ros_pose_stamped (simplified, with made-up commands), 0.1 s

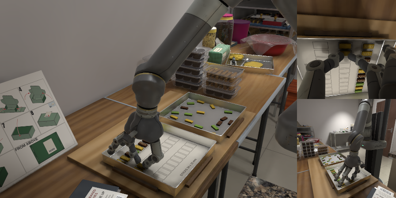R 465 384 47, 12 2 -99, 98 14 12, 9, tips 0 -19 175, 30 102 173, 0 13 177, -30 103 173. Camera -60 897 608, 63 -65 -43, -72 -69 -1
pose: {position: {x: 0.4651, y: 0.3842, z: 0.0466}, orientation: {x: 0.653, y: 0.755, z: 0.046, w: 0.038}}
gripper: {position: 0.0088}
thumb: {thumb_x: 0.0000, thumb_y: -0.0187, thumb_z: 0.1750}
index: {index_x: 0.0303, index_y: 0.1021, index_z: 0.1727}
middle: {middle_x: 0.0000, middle_y: 0.0134, middle_z: 0.1767}
ring: {ring_x: -0.0303, ring_y: 0.1026, ring_z: 0.1727}

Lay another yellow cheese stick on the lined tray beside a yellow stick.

pose: {position: {x: 0.4649, y: 0.3824, z: 0.0555}, orientation: {x: 0.652, y: 0.756, z: 0.046, w: 0.038}}
gripper: {position: 0.0259}
thumb: {thumb_x: 0.0000, thumb_y: -0.0265, thumb_z: 0.1760}
index: {index_x: 0.0303, index_y: 0.1237, index_z: 0.1576}
middle: {middle_x: 0.0000, middle_y: 0.0237, middle_z: 0.1782}
ring: {ring_x: -0.0303, ring_y: 0.1224, ring_z: 0.1589}
